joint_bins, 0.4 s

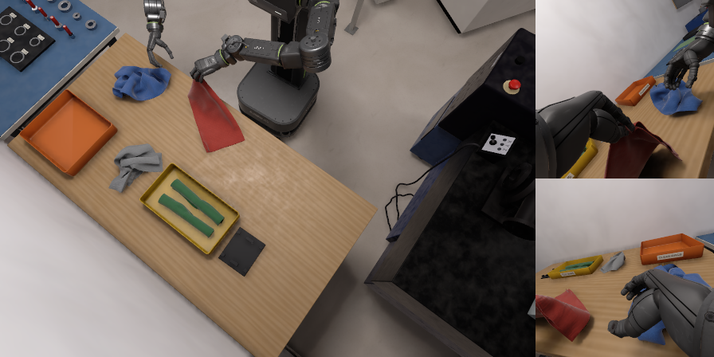R joints 103 80 -121 117 -110 10 -98, 518 -238 933, 18 80 -57, 97 -22 0, 45, tips 13 11 104, 18 68 105, 4 68 105, -11 68 102, -23 70 92. L joints 110 27 -115 117 26 -40 100, 517 -60 977, 28 -35 -89, -75 50 -43, 0, tips 5 -40 102, 18 -39 104, 4 -52 104, -10 -47 102, -23 -42 92. Torso joints 652. Base. Camera 998 574 2095, -24 -16 -96, -55 84 0

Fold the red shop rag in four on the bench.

93 126 161 132 62 131 195 143 128 128 128 128 128 128 128 128 128 128 128 128 128 128 128 164 118 113 105 191 168 108 0 128 128 128 128 128 128 128 128 128 128 128 128 128 128 128 127 128 128 128
